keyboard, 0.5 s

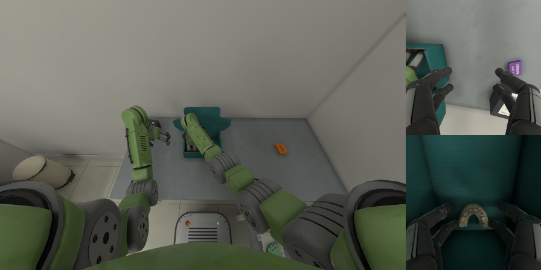R -66 781 451, 0 100 0, 1 0 -100, 83, tips 18 -47 147, 18 52 146, -18 35 146, -18 -36 146. L -247 662 414, 13 98 14, -99 14 0, 79, tips 18 48 147, 18 -47 146, -18 -48 146, -18 48 146. Base. Head 0 55. Camera 799, 0 82 57, 100 0 0

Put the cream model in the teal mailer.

R> x4 index 0 -1 0 middle 0 21 3 ring 0 -19 3
